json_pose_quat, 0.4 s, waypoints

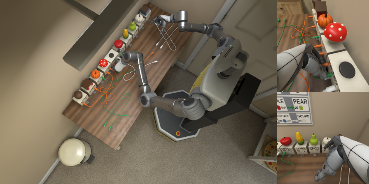R 598 -273 175, 18 51 -84, 94 -34 0, 67, tips 9 -5 134, 17 109 135, 6 47 81, -11 43 71. L 731 120 32, 52 -28 -81, 3 -94 34, 0, tips 18 -40 122, 19 -61 123, 7 -48 68, -11 -47 60. Base. Camera 274 631 1513, 11 -27 -96, -84 -54 6
{"right": {"position": [0.598, -0.273, 0.175], "rotation": [0.164, -0.784, -0.551, -0.233], "gripper": 0.067, "thumb": [0.009, -0.005, 0.134], "index": [0.017, 0.109, 0.135], "middle": [0.006, 0.047, 0.081], "ring": [-0.011, 0.043, 0.071]}, "left": {"position": [0.731, 0.120, 0.032], "rotation": [0.164, 0.949, 0.058, 0.262], "gripper": 0.000, "thumb": [0.018, -0.040, 0.122], "index": [0.019, -0.061, 0.123], "middle": [0.007, -0.048, 0.068], "ring": [-0.011, -0.047, 0.060]}, "base": [0.000, 0.000, 0.000]}

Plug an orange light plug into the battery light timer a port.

{"right": {"position": [0.596, -0.273, 0.173], "gripper": 0.044, "thumb": [0.013, 0.011, 0.130], "index": [0.017, 0.092, 0.133], "middle": [0.007, 0.047, 0.081]}, "left": {"position": [0.729, 0.120, 0.039], "rotation": [0.164, 0.949, 0.059, 0.262], "gripper": 0.001, "thumb": [0.018, -0.038, 0.122], "index": [0.019, -0.064, 0.123], "middle": [0.007, -0.048, 0.067]}, "base": [0.000, 0.000, 0.001]}
